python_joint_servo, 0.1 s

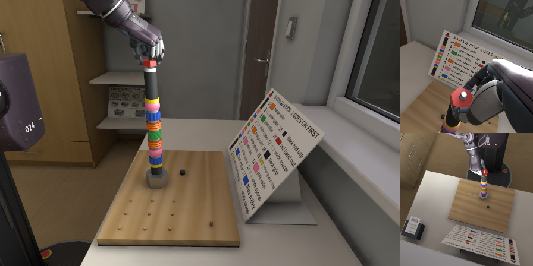R joints 148 40 -112 118 102 -59 92, 435 -35 391, 4 42 -91, 99 -10 -1, 16, tips 12 19 104, 13 58 105, 6 36 58, -9 33 53, -18 33 48. Torso joints 537. Base. Camera 450 -653 472, 17 90 -41, 98 -17 2
arm.servo_j([2.584, 0.706, -1.961, 2.054, 1.780, -1.038, 1.604])
arm.gripper.move(0.016)
arm.move_thumb(0.012, 0.019, 0.104)
arm.move_index(0.013, 0.058, 0.105)
arm.move_middle(0.006, 0.036, 0.058)
arm.move_ring(-0.009, 0.033, 0.053)
arm.move_little(-0.018, 0.033, 0.048)
torso.move(0.537)
base.move(0.000, 0.000, 0.000)

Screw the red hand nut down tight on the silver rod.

arm.servo_j([2.736, 0.456, -2.059, 2.053, 1.774, -1.263, 2.232])
arm.gripper.move(0.001)
arm.move_thumb(0.014, 0.034, 0.100)
arm.move_index(0.015, 0.044, 0.101)
arm.move_middle(0.006, 0.036, 0.055)
arm.move_ring(-0.009, 0.033, 0.051)
arm.move_little(-0.018, 0.033, 0.046)
